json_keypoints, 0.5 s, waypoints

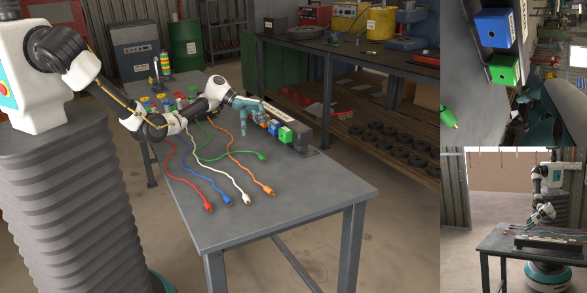R 477 -482 977, -46 -59 -66, 79 -61 -1, 70, tips 15 -11 123, 15 104 124, 6 43 75, -10 40 66, -21 39 60. Base. Camera -476 -1048 1474, 70 55 -44, 58 -81 -9
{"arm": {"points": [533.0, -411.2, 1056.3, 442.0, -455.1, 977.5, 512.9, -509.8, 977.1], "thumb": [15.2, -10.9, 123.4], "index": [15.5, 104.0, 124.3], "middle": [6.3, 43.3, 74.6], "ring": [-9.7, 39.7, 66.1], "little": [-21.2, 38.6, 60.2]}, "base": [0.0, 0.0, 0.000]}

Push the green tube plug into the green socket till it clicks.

{"arm": {"points": [532.6, -411.0, 995.3, 455.4, -465.7, 916.5, 499.3, -499.6, 916.5], "thumb": [15.3, 12.8, 124.5], "index": [15.5, 79.4, 125.4], "ring": [-10.1, 39.6, 65.9], "little": [-21.0, 38.6, 60.1]}, "base": [0.0, 0.1, 0.000]}
